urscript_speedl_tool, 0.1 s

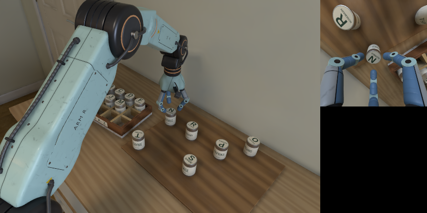R 49 579 739, 1 100 1, -94 0 34, 51, tips 0 -33 146, 29 17 146, -29 16 146. Base. Camera 678, 1 62 79, 100 -1 0

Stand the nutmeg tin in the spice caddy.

speedl(in_tool([0.004, 0.011, 0.064, 0.00, 0.00, 0.00]), a=5)
rq_move(164)
set_thumb([0.000, 0.000, 0.000])
set_index([0.000, 0.000, 0.000])
set_middle([0.000, 0.000, 0.000])
set_base([0.000, 0.000, 0.00])
